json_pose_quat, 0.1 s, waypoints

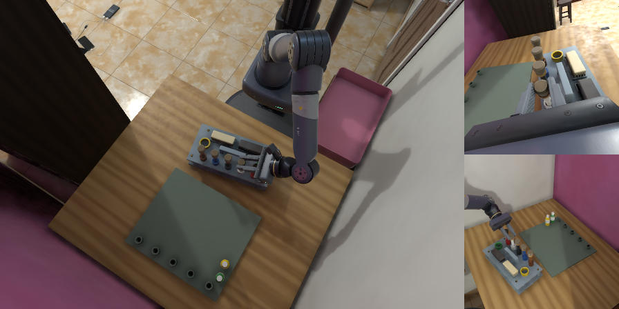R 520 67 168, 12 -86 -50, -99 -14 1, 26. Base. Camera 824 168 1116, -31 -14 -94, -44 90 1
{"arm": {"position": [0.520, 0.067, 0.168], "rotation": [0.330, 0.657, -0.565, 0.375], "gripper": 0.026}, "base": [0.000, 0.000, 0.000]}

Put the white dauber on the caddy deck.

{"arm": {"rotation": [0.329, 0.658, -0.565, 0.374], "gripper": 0.046}, "base": [0.001, 0.000, -0.001]}
